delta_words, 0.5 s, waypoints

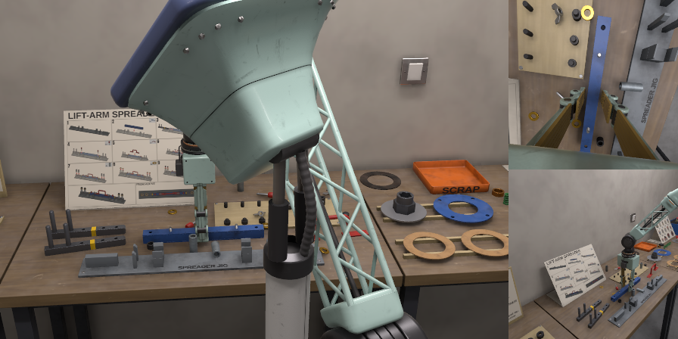R -147 846 1426, 0 100 0, 8 0 -100, 42. Base. Camera 869, 0 42 91, 100 0 0

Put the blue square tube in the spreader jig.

R right 5 down 1 away 1 tipaway 0 close 40 B500500500
